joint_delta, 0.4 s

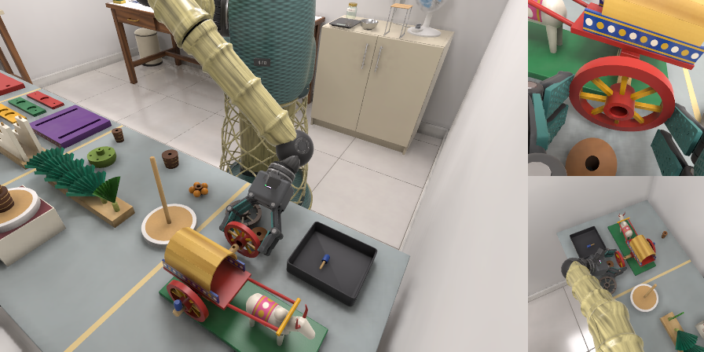R joints 114 2 44 92 59 74 130, 899 28 53, 75 -40 -52, -47 -88 0, 88. Torso joints 548. Camera 1322 95 581, -77 -6 -64, -8 100 2

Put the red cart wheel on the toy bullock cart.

R494504493483492489490490
